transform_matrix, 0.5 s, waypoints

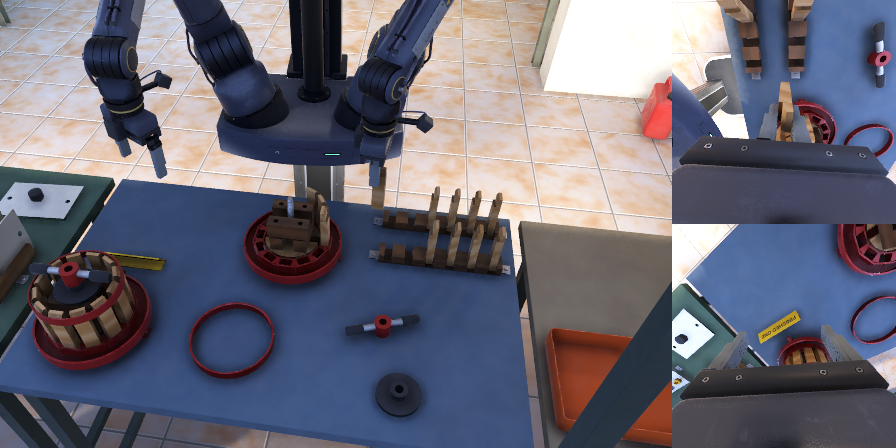R 393 -309 247, -1 0 -100, 56 83 -1, 100. L 366 160 204, 0 0 -100, 98 -21 0, 15. Base. Camera 1242 119 931, -71 -3 -70, -5 100 0
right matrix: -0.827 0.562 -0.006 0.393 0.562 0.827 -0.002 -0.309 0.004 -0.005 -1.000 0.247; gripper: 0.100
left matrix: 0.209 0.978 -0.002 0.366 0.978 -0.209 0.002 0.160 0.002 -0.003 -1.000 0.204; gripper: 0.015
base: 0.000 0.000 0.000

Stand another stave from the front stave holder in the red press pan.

left matrix: 0.828 0.560 0.004 0.393 0.560 -0.828 -0.001 0.117 0.003 0.003 -1.000 0.234; gripper: 0.000
